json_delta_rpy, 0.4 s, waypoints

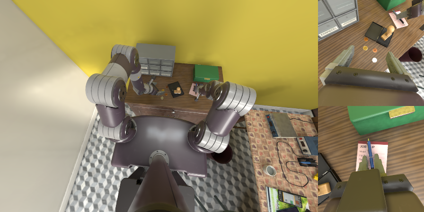R 540 -285 27, 59 -3 -81, -5 -100 0, 22. L 439 53 134, 50 -51 -70, -71 -70 0, 94. Camera -1 5 881, 36 4 -93, 11 -99 0

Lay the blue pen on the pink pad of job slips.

{"right": {"position": {"x": -5.7, "y": -0.1, "z": 24.0}, "rotation": {"roll": 0.2, "pitch": -0.3, "yaw": -0.4}, "grip": 0.52}, "left": {"position": {"x": 0.1, "y": -0.2, "z": 0.0}, "rotation": {"roll": 0.5, "pitch": 0.0, "yaw": -0.5}}}
